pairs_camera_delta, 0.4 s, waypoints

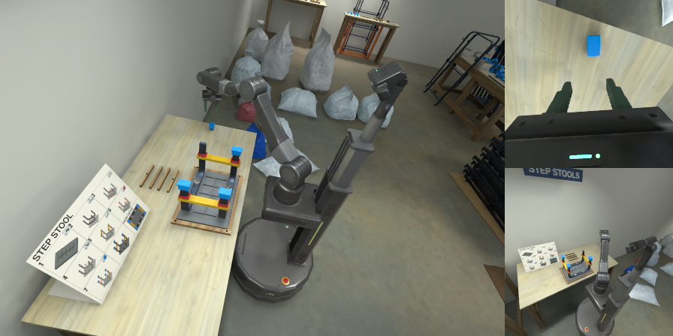R -256 -362 1593, -16 72 68, 96 -5 28, 56. Base. Camera 1047, 16 -71 -68

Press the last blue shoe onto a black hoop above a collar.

position x=-9 y=+17 z=+80 rotation rx=-0.5 ry=+2.2 rz=+2.5 | base forward=+0 left=+0 turn_left=+0.0
